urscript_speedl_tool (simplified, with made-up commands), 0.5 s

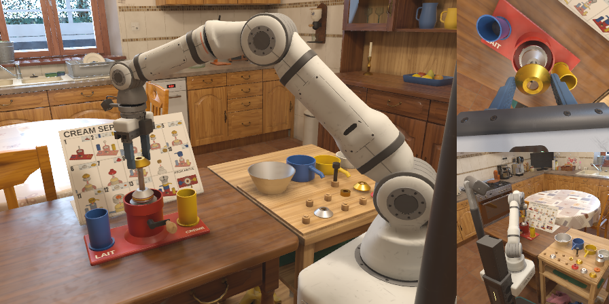R -246 348 932, 1 100 0, 39 0 92, 56. Base. Camera 582, -1 33 94, 100 3 0

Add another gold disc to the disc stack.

speedl(in_tool([0.002, 0.001, 0.036, 0.00, 0.00, 0.00]), a=5)
rq_move(142)
set_base([0.000, 0.000, 0.000])
